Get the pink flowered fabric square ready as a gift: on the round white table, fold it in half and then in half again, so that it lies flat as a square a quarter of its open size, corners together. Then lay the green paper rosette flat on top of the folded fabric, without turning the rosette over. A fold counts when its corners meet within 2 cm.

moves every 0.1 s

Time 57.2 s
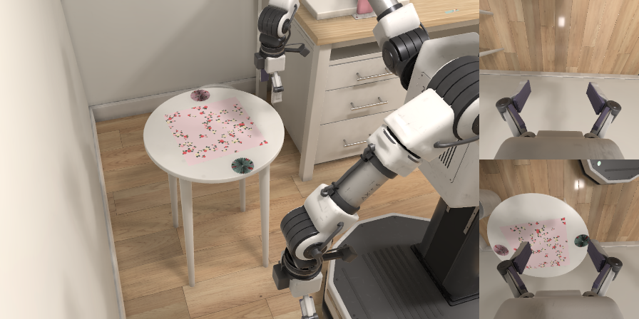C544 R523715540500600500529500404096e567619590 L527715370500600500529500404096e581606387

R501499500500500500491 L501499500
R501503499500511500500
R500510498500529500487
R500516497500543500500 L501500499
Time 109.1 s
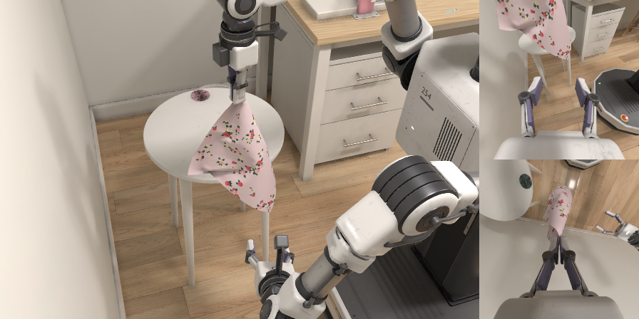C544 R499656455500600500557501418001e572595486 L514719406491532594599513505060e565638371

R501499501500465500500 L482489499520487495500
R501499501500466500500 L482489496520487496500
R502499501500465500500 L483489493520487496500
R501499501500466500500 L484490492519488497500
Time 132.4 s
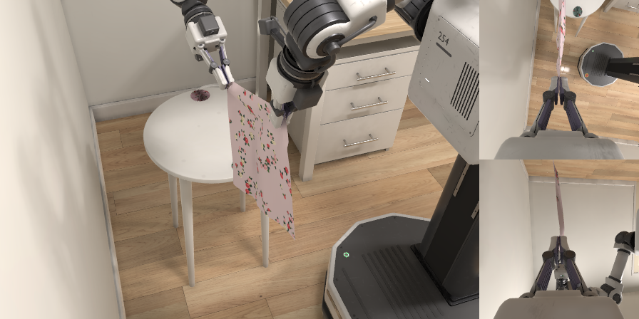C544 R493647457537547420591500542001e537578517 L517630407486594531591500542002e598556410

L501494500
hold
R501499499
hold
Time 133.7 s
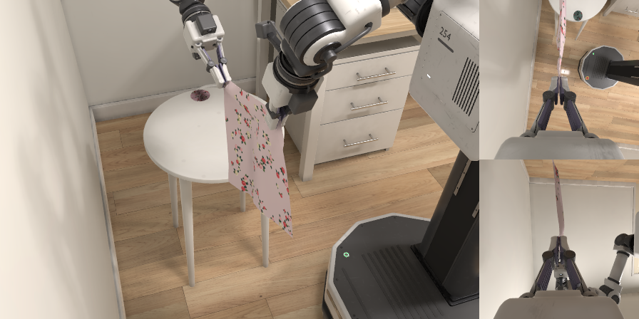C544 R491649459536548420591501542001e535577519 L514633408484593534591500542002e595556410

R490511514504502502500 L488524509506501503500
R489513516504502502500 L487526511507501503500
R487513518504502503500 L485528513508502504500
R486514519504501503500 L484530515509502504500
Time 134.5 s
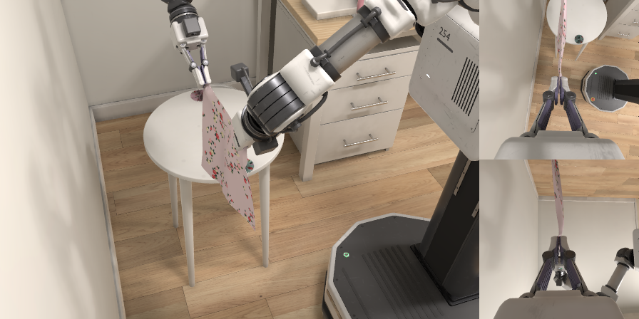C544 R480660474529559425593502538001e530584528 L501657420478581554592500538002e577570408

R484513526506503503500 L478534525512502505500
R484511527506503503500 L478533526512502505500
R484510528506502503500 L478532528512502505500
R484509529506502503500 L478530529512501505500
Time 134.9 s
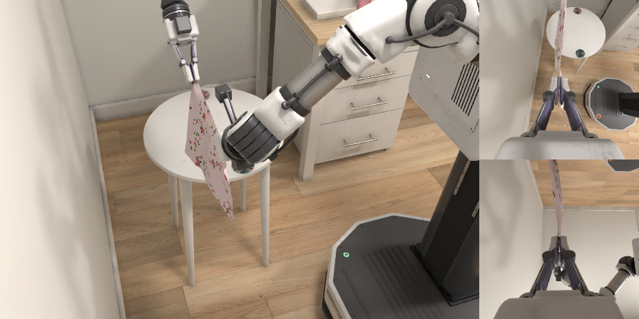C544 R473665485525566429594502534001e527588534 L491671430476570567594499535002e566583408

R484509529506502503500 L478529530512501505500
R484508529506503503500 L478528531511501505500
R485507529506502503500 L478527533511502505500
R485505529506502503500 L478525532511502505500
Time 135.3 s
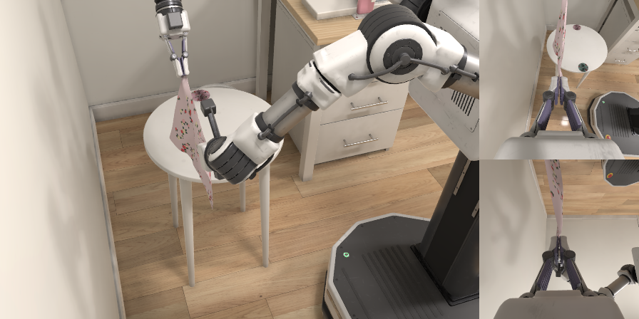C544 R466668497520572433595503532001e526593539 L482682443474558577594499533002e558600410

R486505528505502503500 L480523532511501505500
R487505527505502503500 L481521531510501504500
R489503526505502502500 L482518531509501504500
R490502524505502502500 L484516529509501504500
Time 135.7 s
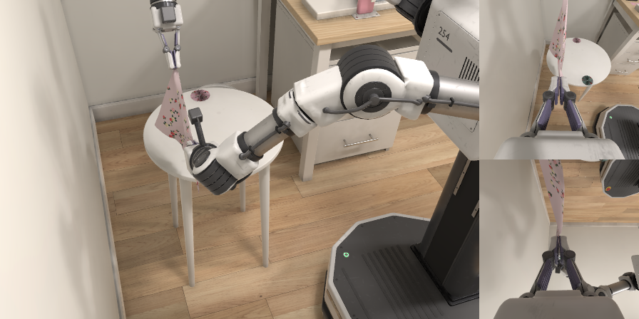C544 R460670509516577438595504530001e525597543 L474691456473547584595499530002e552618411

R491502521504502502500 L485514526508500503500
R491501518503501502500 L487512523507500503500
R493500516503501502500 L489510520506500502500
R495500514503501501500 L492507517505501502500
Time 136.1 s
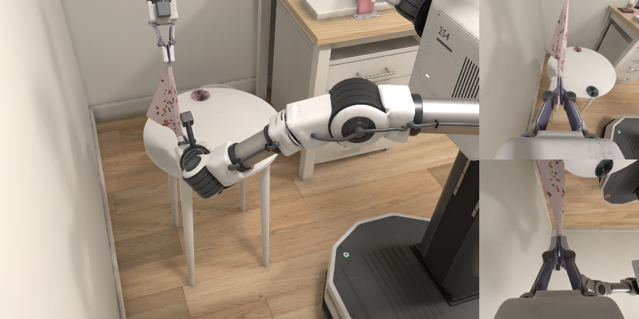C544 R456671517513580441596505528001e524600545 L468697465473537589596499530002e551635413

R498500508 L496503510
hold
L502498499501499501500
R502498499
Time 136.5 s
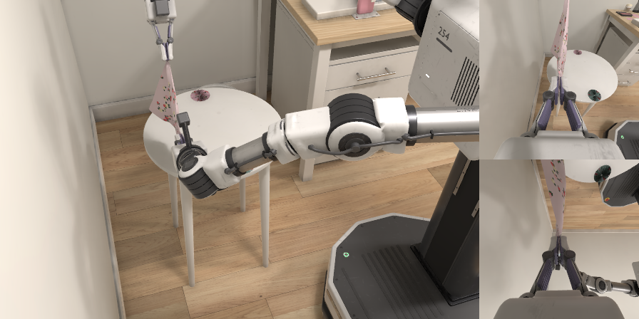C544 R455672519513581442596505528001e523601546 L466698468473535590596500529002e551642414

L503499499
hold
hold
hold
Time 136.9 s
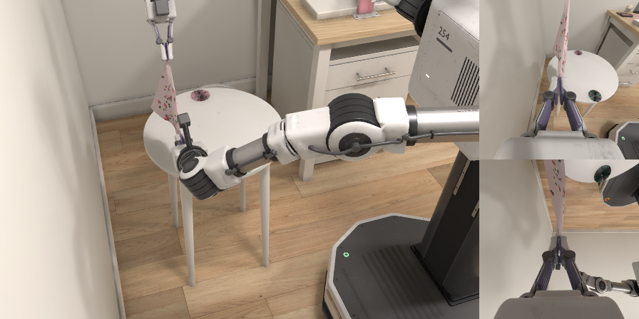C544 R455672519513581442596505528001e523601546 L466698468472534590596500529002e551642414

R502498498 L505497499
hold
hold
hold
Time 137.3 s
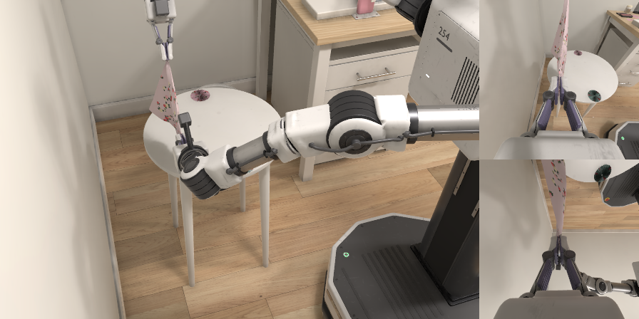C544 R455672519513581442596505528001e523601545 L467698468472534590596500530002e551640414

hold
hold
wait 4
R505505500 L506505500500500501500
R508511501 L508511501500500503500
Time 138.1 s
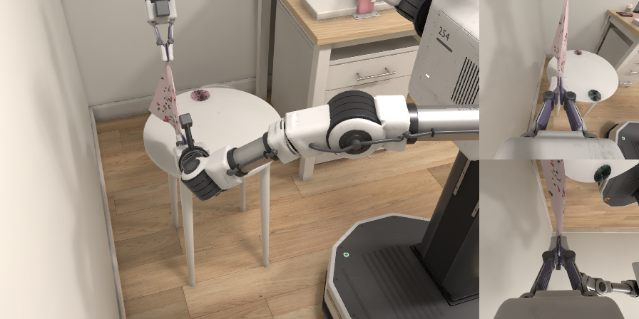C544 R455673519513581442596505528001e523601546 L467700468472534590596501529002e551640414

R511515501 L510516502501500505500
R512515502501499501500 L511516503501500506500
R514515502 L513517502500500507500
R515515503 L514517502500501507500
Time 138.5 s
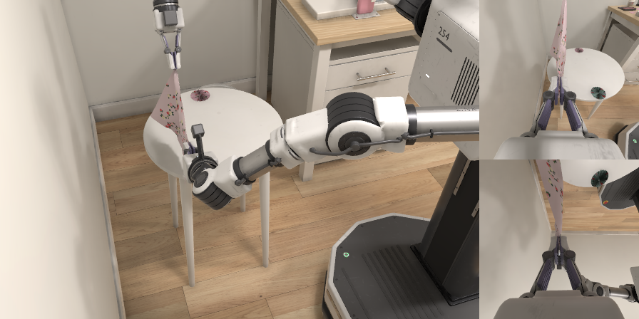C544 R460680520513581443596505529001e524600548 L471707469469531590595509530002e551642414

R517516503501499500500 L515517503500501508500
R519517503502499500500 L516519504500501509500
R521517502503499500500 L518518503499500511500
R525517502503498500500 L520519502499500512500
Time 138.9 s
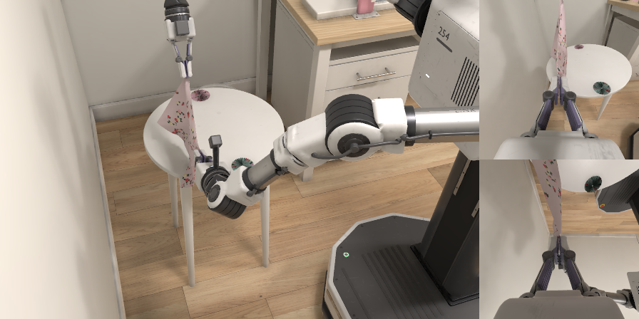C544 R467687521513582445595505530001e526598551 L477714470466527590593521529002e551644415

R528518503503498500500 L522518502499501513500
R530518503503497500500 L524519502498501514500
R531520504504497500500 L524520503498501515500
R531520504504496500500 L523520503498501515500
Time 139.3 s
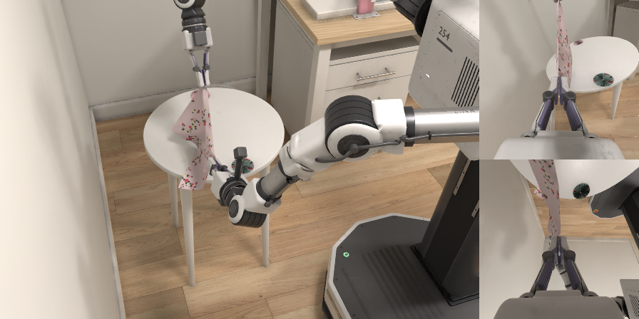C544 R478695522515585449594504534001e529596556 L485723471462522590588539527002e552645416

R532522505504495500500 L523521504498502515500
R531522505504495499500 L521519503498502515500
R522514503 L515514503499501510500
R510505501 L507505501
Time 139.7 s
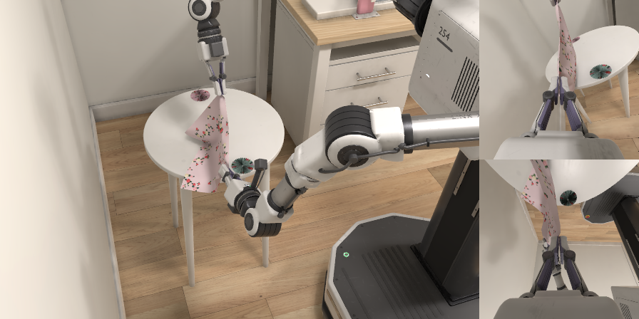C544 R488702524518586453592501539001e530596560 L492729473460518590580554525002e552651417

R502499500500499500500 L502500500500500501500
L501498499
hold
hold
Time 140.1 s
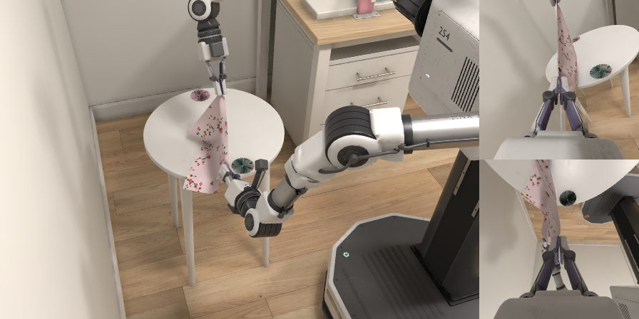C544 R488702524519586453592501539001e530596560 L492729473460517590580554525002e552651417

hold
hold
R501499500 L500499500
hold
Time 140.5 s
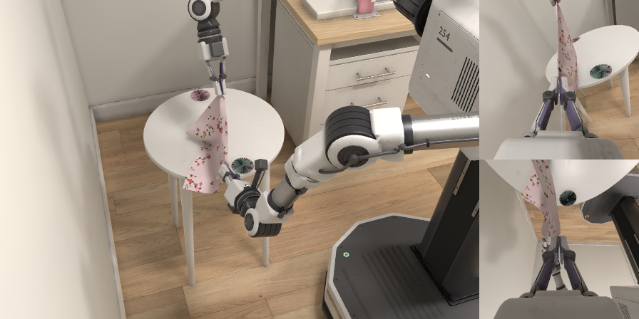C544 R488702524519586453592501539001e530596560 L492729473460518590580554525002e552651417

hold
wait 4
R510501502501499500500 L507501501499501503500
R519505503501498501500 L513504502499501506500
R526508505502497501500 L517507503499501509500
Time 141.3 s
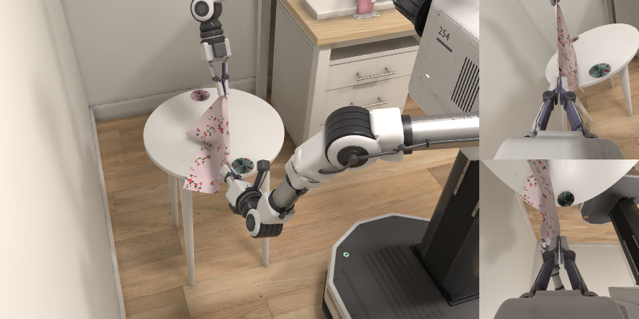C544 R489703525519587454592501540001e531596562 L493730473460517590579556524002e553651417

R529511505502496500500 L518508503499501510500
R530514506503496500500 L518510503498502511500
R531518506503496500500 L518512504498502512500
R533523507504495499500 L519515505497502514500
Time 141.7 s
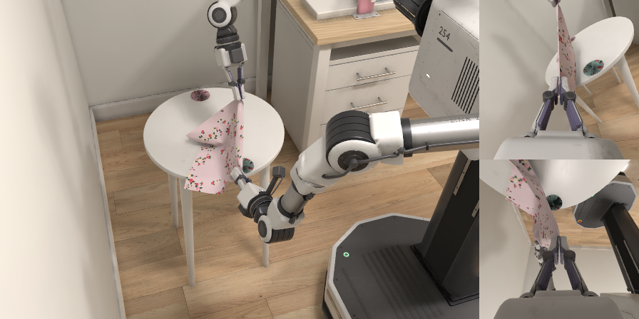C544 R500708527520588457590501544001e534597568 L499734474460514591571567521002e553655418

R534528508505494498500 L519517506497501515500
R534534508506494498500 L518520506497501516500
R533537507506494497500 L517520505497502517500
R530538506506494497500 L515520504496502516500
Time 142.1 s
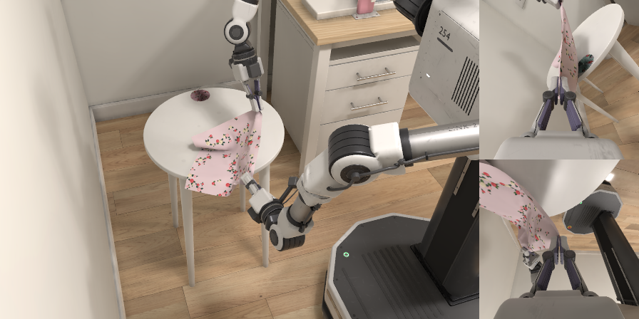C544 R515723530526590465586495551001e531603568 L507742477459508591553583517002e556664418

R526535505506494497500 L514518503496502514500
R518523503505496498500 L509512502498502509500
L505504500
L501499499500500501500
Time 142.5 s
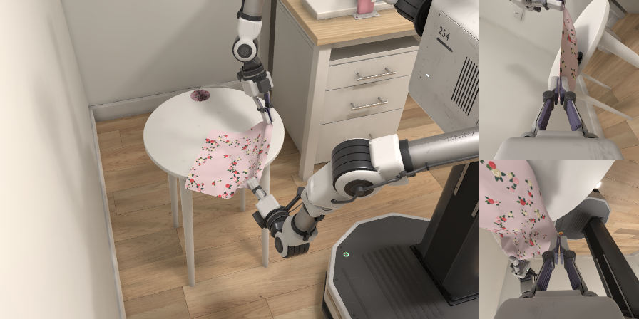C544 R522733531531591472582489556001e527609563 L510748478461505592542590513002e558671417

hold
hold
hold
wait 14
R506505500501498500500 L505502500500500502500
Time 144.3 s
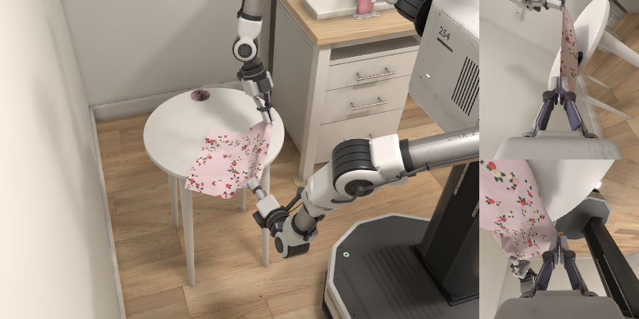C544 R522733531531591472582489556001e527609563 L510747478460505592542590513002e558671417

R512512500502497500500 L508504500499500504500
R516517500503497499500 L510507500498501506500
R515518500503497499500 L510507499498501506500
R514519500504496499500 L510508499498501507500
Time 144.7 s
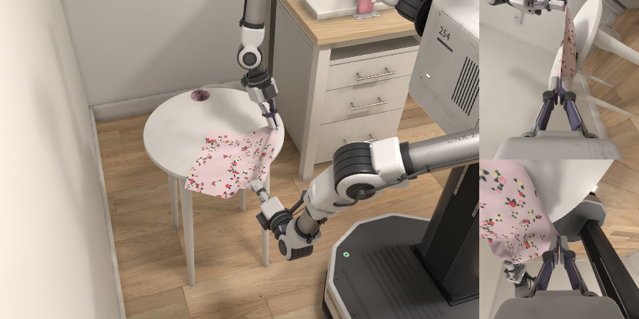C544 R526739532533591476580486558001e524613560 L513750478461505592536593511002e559673417

R513520500504496499500 L509508499498501508500
R511520499504496499500 L508509500498501509500
R510519499504497499500 L507509499498502509500
R508517499504497500500 L507508499498502508500
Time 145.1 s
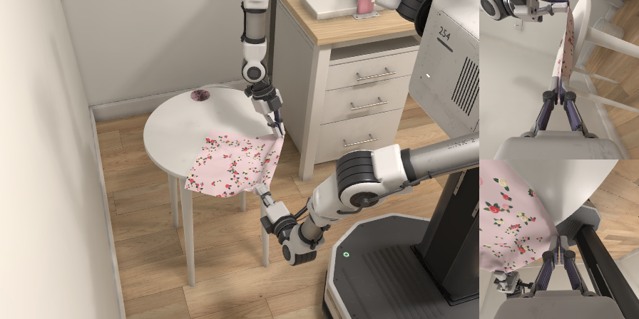C544 R531747531536592483577482562001e520619552 L516754478462503592525596508002e561678416

R507516498504497500500 L505507499498502508500
R505514498504497500500 L504507499498501508500
R504512498503497500500 L503506498498501507500
R502507499 L503503499499501505500
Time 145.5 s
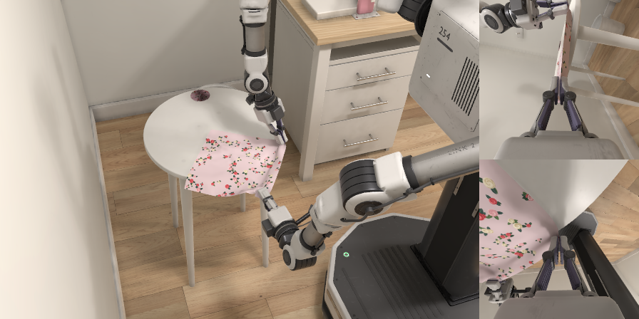C544 R532753531537592489574478563001e517625544 L517757478463501593516599505002e564683415

hold
hold
hold
hold
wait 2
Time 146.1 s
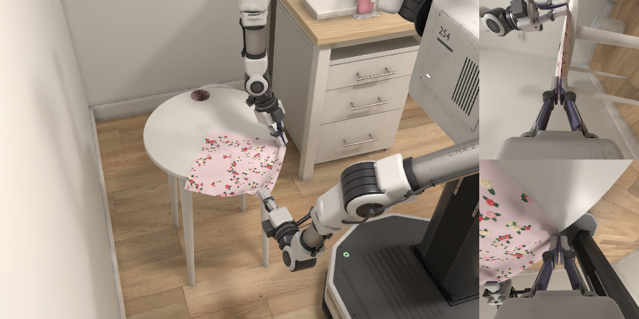C544 R533754531537592490574478564001e517626544 L518757478464501593513599504002e564684415

hold
hold
R501498500500500500515
hold
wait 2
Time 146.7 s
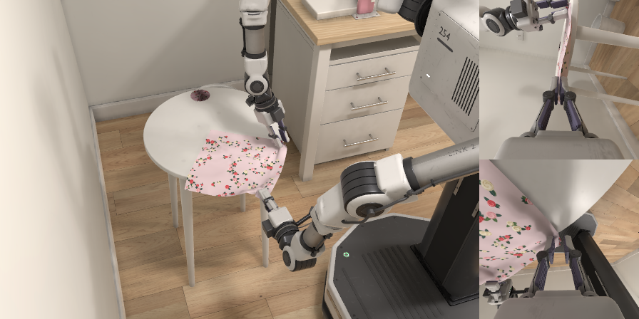C544 R532754531537592489574478564016e517625544 L518757478464501593513599504002e564684415

hold
hold
R498488501501500500509
R494477502501500500517
R490470503
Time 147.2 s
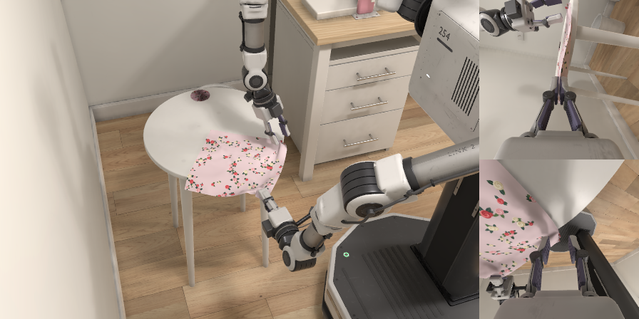C544 R531750531537593490574478564034e518622546 L518757478464501593513599504002e564684415

R491472504500500500500
R494481503
hold
hold
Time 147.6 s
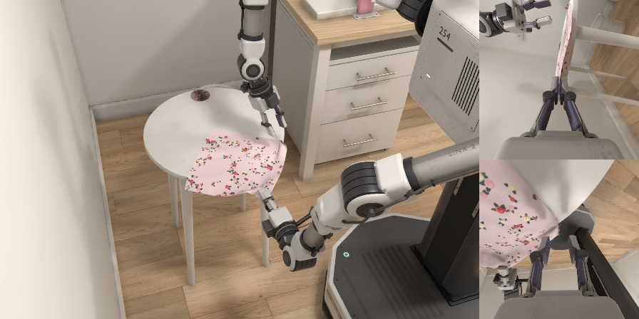C544 R528743532536593490574478564033e520615550 L518757478464501593513599504002e564684415

hold
hold
R492499499503506503507
R483499498506513505513
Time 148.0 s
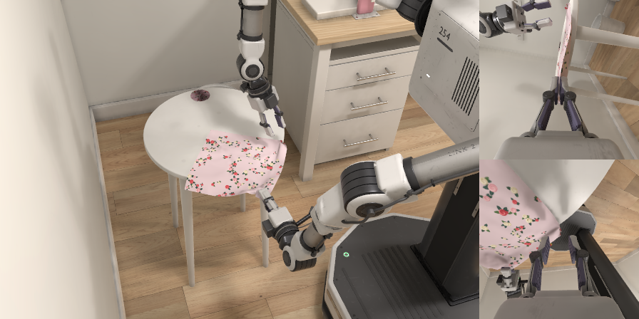C544 R526743532534593490577478560041e520615549 L518757478464501593513599504002e564684415

R477499497508517506500
R477500497508517506506
R476501497507517506500
R476501497506518507506
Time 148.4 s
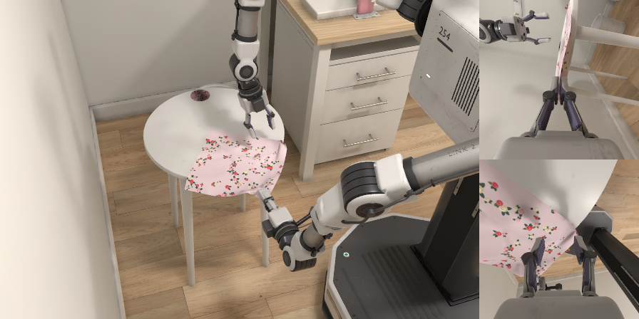C544 R516743531525597493590479538056e519614546 L518757478464501593513599504002e564684415

R478501497506518507500
R477502497506518507506
R478503497505517507500
R477505497505518507506
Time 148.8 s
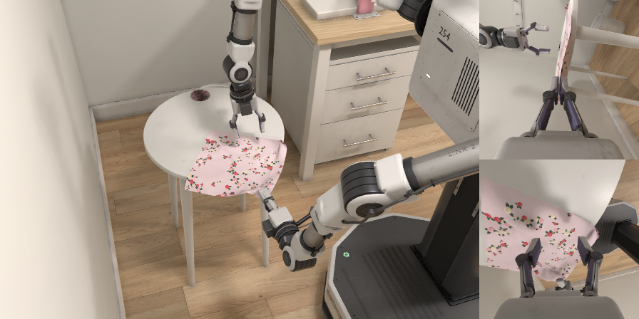C544 R508745530516599495598485516066e518615542 L518757478464501593513599504002e564684415

R477506497504518507500
R477508497504518508505
R478511497503517508500
R480513497503516507500
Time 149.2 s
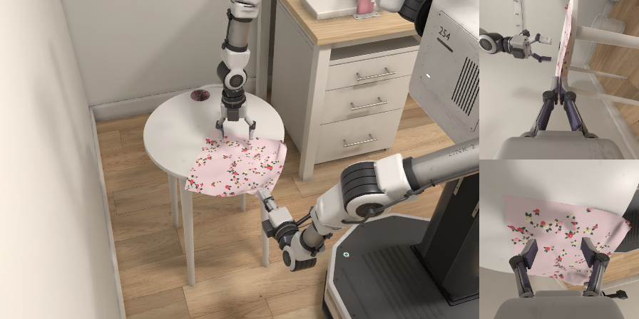C544 R498748529506600498599494491077e517618537 L518757478464501593513599504002e564684415

R484515498502513505500
R490516499501509504500
R496515499
R500513500500501502503
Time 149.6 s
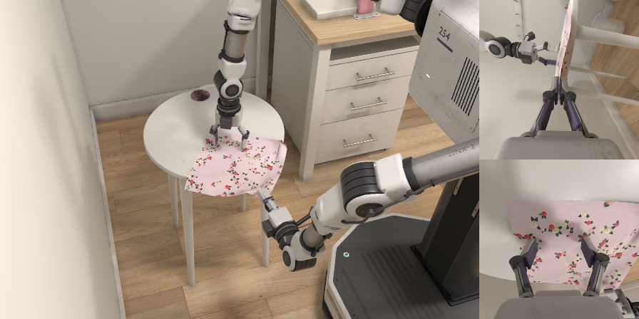C544 R493756529501600499597499478078e515625533 L518757478464501593513599504002e564684415

R501512500
R502511500
R502506499
hold
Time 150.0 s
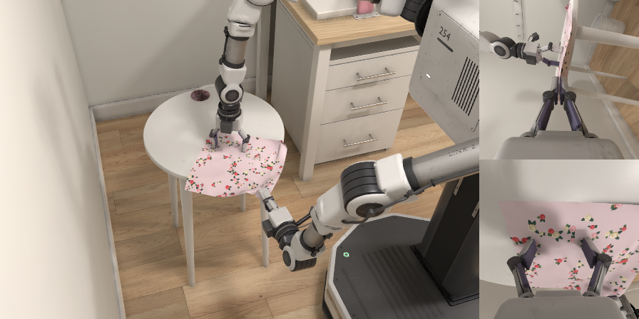C544 R493759529500600499597500478081e515629532 L518757478464501593513599504002e564684415

R501501500501500500497
R501501500501500500496
R502501500500500500509
hold
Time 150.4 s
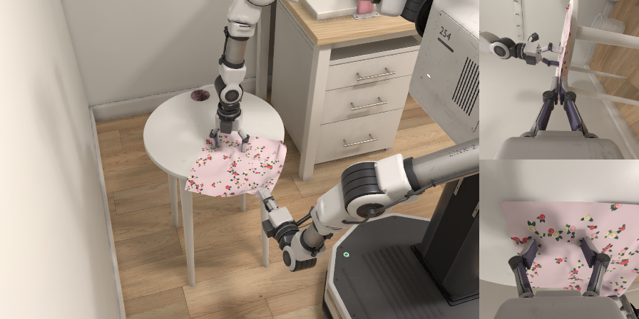C544 R493759529500600500597500478080e515629532 L518757478464501593513599504002e564684415

R502502500
hold
hold
L501499500500500500514
hold
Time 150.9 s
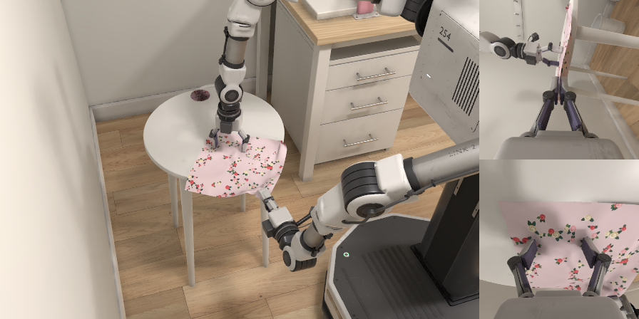C544 R493759529500600500597500478080e515629532 L518757478464501593513599504002e564684415

hold
hold
L501499499500500500504
R498501508500499500500 L501499498
